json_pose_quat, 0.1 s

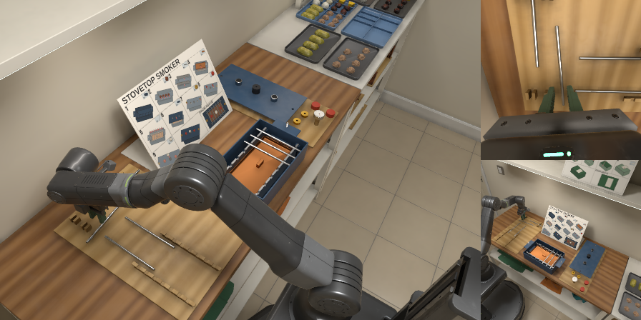R 716 143 61, 0 0 -100, -99 -11 0, 24. Base. Camera 95 477 1036, 31 -58 -75, -84 -54 7
{"arm": {"position": [0.716, 0.143, 0.061], "rotation": [0.001, 0.745, -0.667, 0.002], "gripper": 0.024}, "base": [0.000, 0.000, 0.000]}

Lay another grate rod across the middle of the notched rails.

{"arm": {"position": [0.715, 0.141, 0.061]}}
